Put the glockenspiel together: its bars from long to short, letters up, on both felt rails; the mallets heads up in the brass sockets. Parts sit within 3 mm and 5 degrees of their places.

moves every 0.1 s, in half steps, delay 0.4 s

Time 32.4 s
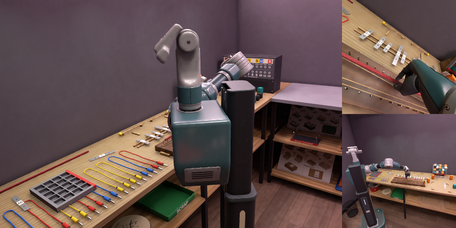C520 R520646612501600493426505567000t515537624i516557626m507544567r490541560l478540554e569554537

R497500497
hold
hold
hold
hold
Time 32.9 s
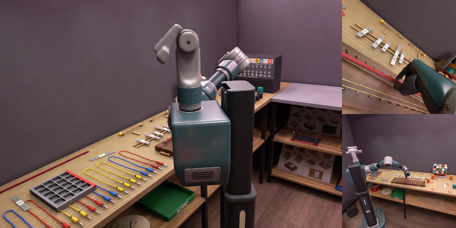C520 R520647612502600499427502569000t515537624i516557626m507544567r490541560l478540554e567550537

hold
hold
hold
hold
R496504499
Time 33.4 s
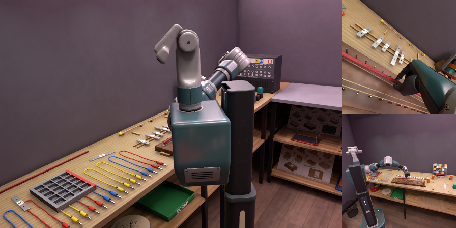C520 R520646612502600499427502569000t515537624i516557626m507544567r490541560l478540554e567550537

R496510501
R495512502
R495510502
R494508500
R494508498
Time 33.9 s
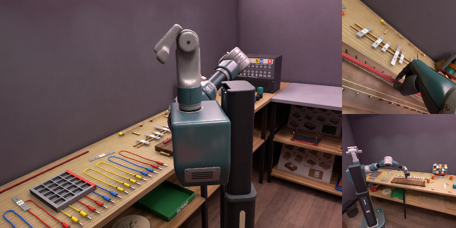C520 R520647612502600499427502569000t515537624i516557626m507544567r490541560l478540554e567551537

R494506500
Re502514505
R496502501
R496500501
R496502501
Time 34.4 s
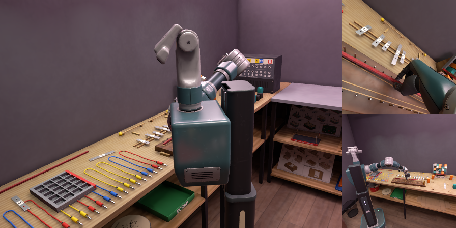C520 R519650613502600499427502569000t515537624i516557626m507544567r490541560l478540554e566552539

R496502501
hold
hold
hold
hold
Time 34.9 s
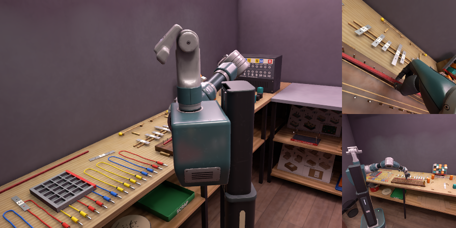C520 R518651613502600499427502569000t515537624i516557626m507544567r490541560l478540554e566553540

hold
hold
R502500494
hold
R502500494
R502498494
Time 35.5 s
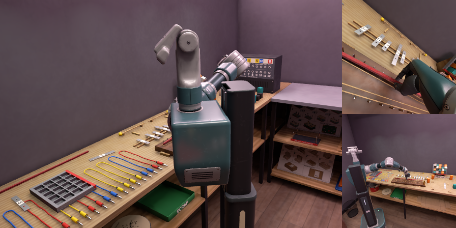C520 R518651613502600499427502569000t515537624i516557626m507544567r490541560l478540554e566553540

R502498494
R502500494
R502500494
hold
hold
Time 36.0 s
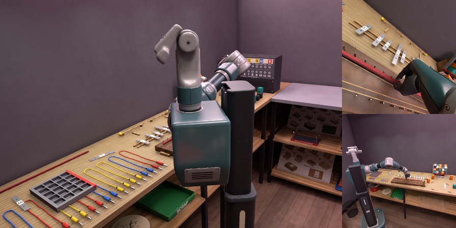C520 R519651613502600499427502569000t515537624i516557626m507544567r490541560l478540554e567553539

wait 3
R497502501
R497506503500498500500
R497508503499498502500
R500508500497500503500
R501508498
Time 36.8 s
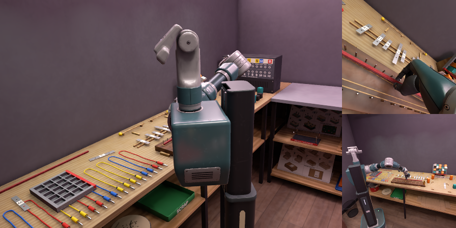C520 R520651612502600499427502569000t515537624i516557626m507544567r490541560l478540554e567554538

R499508497497500501500
R498506499
R498504499
R498504499499500502500
R499506497
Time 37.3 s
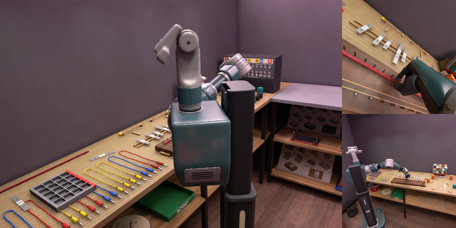C520 R520654613501600497427502568000t515537624i516557626m507544567r490541560l478540554e569558539

R501506498
Rm500500501
Rt501506498i501493498
Rt501508497i501492497m500501499r500500499l501501499
Ri501491496m500501498r500501498
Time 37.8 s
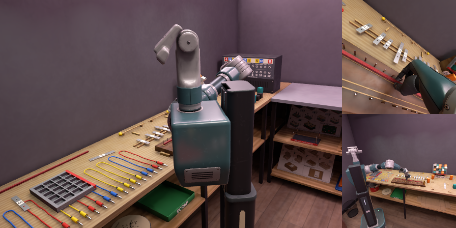C520 R520655613499600496427502568000t515537624i516557626m507544567r490541560l478540554e569560540

Rt501509497i501490496m500500497l500501498
Rt501510497i501489497m500500497r500501498
Rr500501498l500501498
R499502497
hold
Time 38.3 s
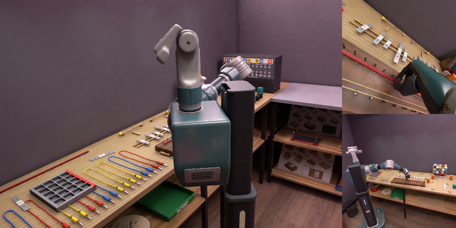C520 R520655613499600496427502568000t516537624i516556626m507545566r490542559l479541553e569560540

R499502497
R499494496503500497500
R501488496504502495500
R501492496504502495500t501509497i502491496m500501499
Rt501506499i501494498m500501500
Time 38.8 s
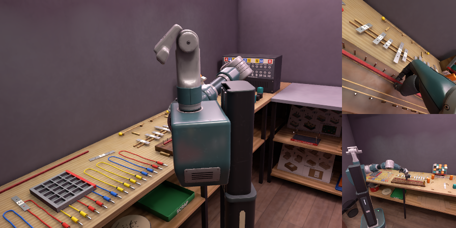C520 R520655613499600496427502568000t515537624i516556626m507544563r490543556l478542551e569560540

R499504497500500500500t501505499i501495498m500500502r500499501l500499502
R498506499m500499503r500499502
R499506497m500499503r500499503l501499502
R497504497t500505498m500499502l501499502
Rt500506498
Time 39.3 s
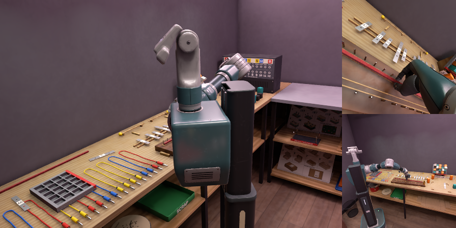C520 R521654613502600498427502569000t515536624i516556626m507545564r490543557l478542551e568557539

Rt500507498i501493498
Rt501508498i501492498m500500499r499500499l500500499
Rt501509497i501491497m500501498r499500498l500501498
Rt501510497i501490497
Rt501511496i502489496m500501498r500501498l500501498
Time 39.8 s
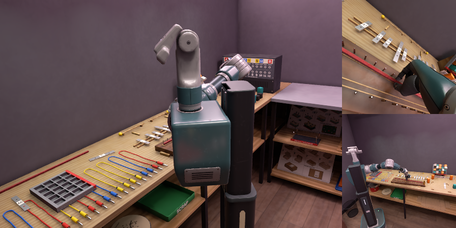C520 R521655613501600499427502569000t515537624i516556626m507544567r490542560l479540554e568558540

Rr500501498
Rt501510497m500500498
Rt501508498i501492498m500500499
Rt500503499i500497499m500500501
R499500497t500500499i500501500m500500501r500500501
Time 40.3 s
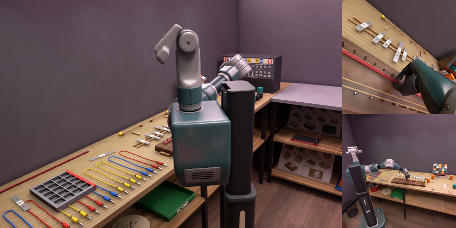C520 R521655613501600499427502569000t515537624i516556626m507545564r490542557l478542551e568558540

Rt500499500i500502500
Rt500499500i500502500
Rt500498500i499503500
Rt500495500i499508500m500500502r500499501l500500501
Rt501494500i499509500m500499505r500498504
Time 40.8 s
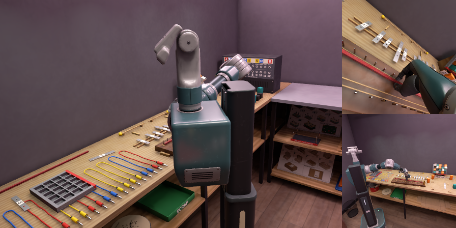C520 R521655613501600498427502569001t515535624i516557626m507545564r490542557l478542551e568558540

Rt500497500i499508500m500500504r500499504l501498505
Ri499503500m499499506l501499503
Rt500501500i500499500m499498504r500500502l501498504
Rm500499504r500500502l501498503
Ri500498500r500500502
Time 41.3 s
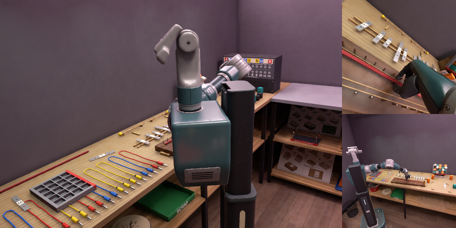C520 R521655613502600498427502569011t515529624i515565625m507544568r490541560l478541553e568558540

Rm500501502r500500502l500500502
Rr500500502
hold
Rr500499501
Rl500500501
hold
R497494497
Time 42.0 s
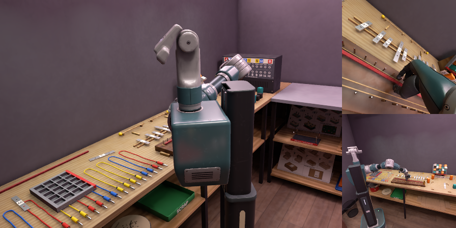C520 R521655613502600498427502569009t515530624i515564626m506544574r490540566l479539559e568558540

R497488497
R499478497
R499470497
R499468497
R497472497
R498484499
hold
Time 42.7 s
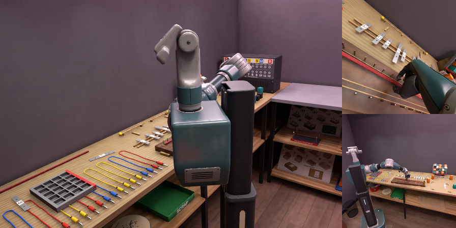C520 R521651613502600498427502569009t515530624i515564626m506544574r490540566l478539560e568555538

hold
hold
hold
R499500496499500502500
R499502496496500505500
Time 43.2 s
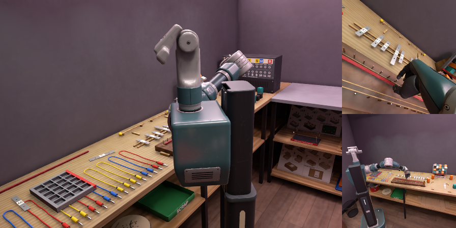C520 R520648613502600498427502569009t515530624i515564626m506544574r490540566l478539560e568554537

R501506496493500508500
R499508497490498511500
R499510497489498513500
R499510496489498513500
R499510496490498511500
R499510496490498509500
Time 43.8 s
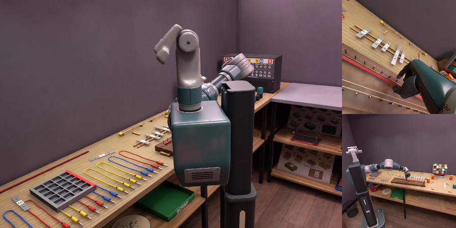C520 R521649612496600493427502568009t515530624i515564626m506544574r490540566l478539560e571559537

R498514495
R497518497497500503500
R499514497e497514509
R499508497e495506509
hold
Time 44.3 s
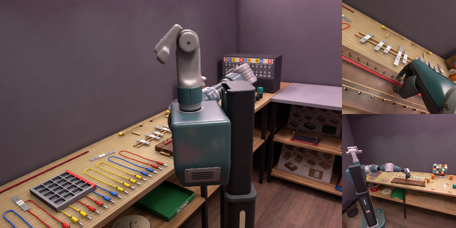C520 R520652612487598485426500567009t515530624i515564626m506544574r490540566l478539560e574568537

hold
hold
R498500499
hold
hold
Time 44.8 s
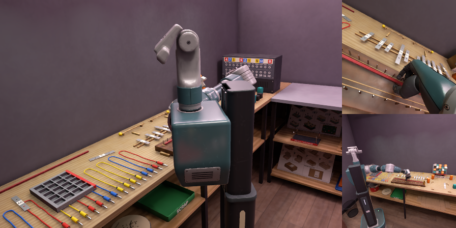C520 R520655611486598484426500567009t515530624i515564626m506544574r490540566l478539560e574569538

hold
Rt500505500i501494500
hold
R499498497t500504500i501494500
Rt500504500i501494500
Rt500504500i501494500
Rt500501500i500497500
Rt500504498i500494497m500500499l501501499
Rt500509497i501490496m500500497r500500497l501501497
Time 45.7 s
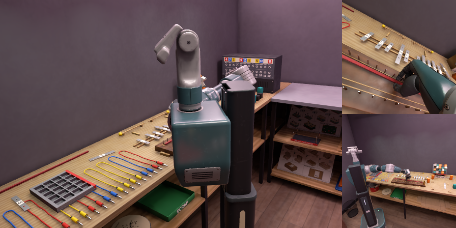C520 R520655612486598484426500567002t515535624i516558626m506544574r490540566l478539560e574569538

Rt501511496i502490496
Rm500500497r500500497l501500497
Rt501511497m500500497r500500497l500500498
Rm500500497l500500498
Rm500500497r500500497l500500498
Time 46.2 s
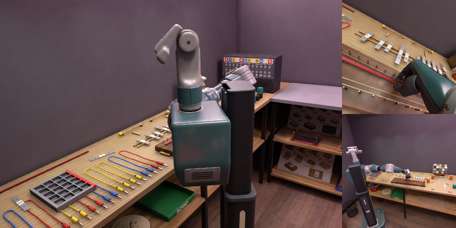C520 R521655612486598484426500567000t515535624i516555625m506544572r490540564l479540558e574569538

hold
Rm500500497r500501497l500501498
hold
Rm500500497l500501498
R497496497
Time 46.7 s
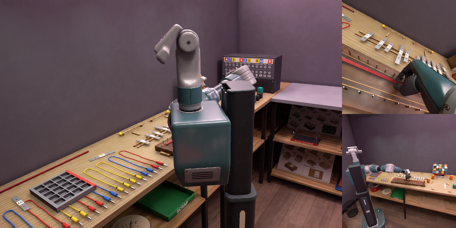C520 R520655612486598484426500567000t515536624i517555625m506544568r490540560l479540554e574569538

R497490497m500501498r500501499l500501499
R497482497503500497500
R498478495506500494500t500504499i500495499r500502500e492470499
R496474494510500491500i501494498m500500501e487458500
R496476494510500491500t500506498i501492497e482454502
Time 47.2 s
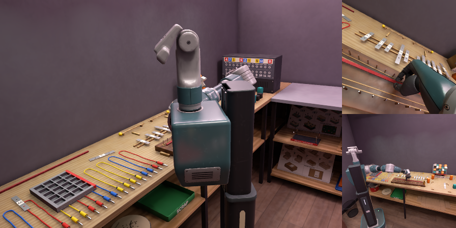C520 R520654611486598484426500567000t515538624i517553625m506544564r490541557l478541552e574568538

R495482496509500493500t501507498i502491497m500499500r499501499e480458503
R497486497506502496500m500500499e482466504
R497490497505502498500e486476503
R499492496503500497500
hold
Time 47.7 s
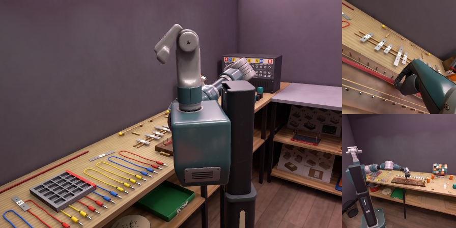C520 R520649611492599491426501567000t515540623i517551625m506545564r490543557l478542551e571557537

R498496499
hold
hold
hold
hold
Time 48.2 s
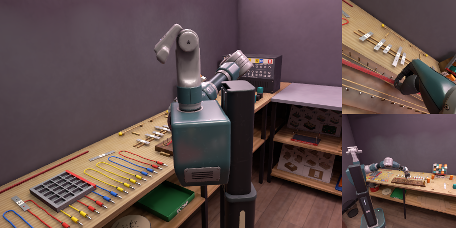C520 R520647611495600493426500568000t516541624i518551625m506545563r490543556l478542551e569553537

R499500497499500502500
hold
R501502498499500504500
R498502499498500506500
R498502499496502505500
R497502501496504505500
R495502502497504503500
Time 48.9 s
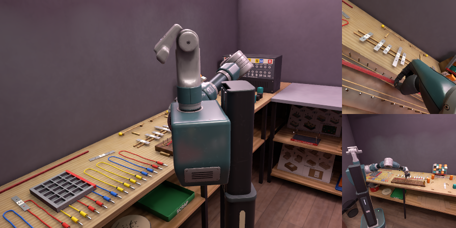C520 R520647611493600493426500568000t516541624i518551625m506545563r490543556l478542551e569554537

R493504502497504501500e502518507
R493506502499504502500e504520506
R493506502499506502500e502518505
R494504500e500514506
R494502500499502502500e502516505
